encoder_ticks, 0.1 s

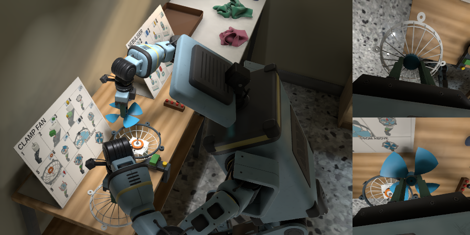R joints 131 25 -85 87 96 -99 60, 558 -112 170, 1 -1 -100, 5 -100 1, 30. L joints 129 61 -76 112 -80 106 44, 465 308 196, 0 0 -100, -17 -99 0, 39. Torso joints 313. Base. Camera 229 1087 1303, 7 -73 -68, -98 -17 8
3534,2331,1080,3034,3136,921,2727,30,3516,2736,1182,3327,1138,3255,2546,39,313,0,0,2048

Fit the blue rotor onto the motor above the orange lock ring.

3557,2292,1079,3079,3173,929,2747,0,3522,2735,1185,3325,1142,3260,2547,0,310,0,0,2048
